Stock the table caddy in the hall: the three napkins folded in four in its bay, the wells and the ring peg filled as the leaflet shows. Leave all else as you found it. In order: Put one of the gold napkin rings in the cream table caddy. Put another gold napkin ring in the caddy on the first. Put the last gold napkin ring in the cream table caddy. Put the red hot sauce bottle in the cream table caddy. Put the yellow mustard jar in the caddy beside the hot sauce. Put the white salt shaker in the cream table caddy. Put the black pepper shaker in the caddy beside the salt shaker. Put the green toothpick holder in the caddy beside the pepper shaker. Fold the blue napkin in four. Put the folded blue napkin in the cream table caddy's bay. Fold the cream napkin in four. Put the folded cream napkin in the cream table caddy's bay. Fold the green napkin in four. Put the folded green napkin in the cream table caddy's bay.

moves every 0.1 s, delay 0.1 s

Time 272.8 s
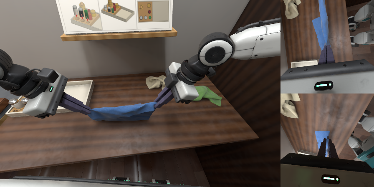C549 R517589308464593508511513401010e605500271 L447589300534593515511512401002e364539247 E503549

R502514481495500499500 L502514480495500500500
R502516484496500498500 L502515484496500500500
R501519489 L501518490498500501500
R500520496499500499500 L500520496499500502500
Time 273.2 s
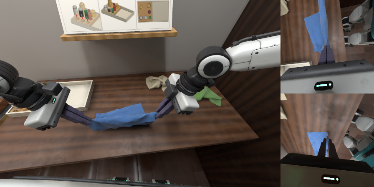C549 R518596300466594502511506401010e605502272 L448596292533594509511505401002e364539245 E503549

R500521504500500499500 L499521504
R499521510502500499500e489503510 L499521510501500501500
R499520514502500499500 L499520513502500502500
R498518516502500498500 L498518516502500502500
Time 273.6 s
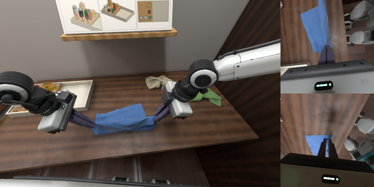C549 R518605302467594503511507401010e602504276 L448605295531595509511506401002e364542246 E503549

R498517518502501498500 L498518517502500502500
R498516518502501499500 L498517518e504506510
R498514518502500499500 L498514518501500502500
R498512517502500498500 L498512517501500502500
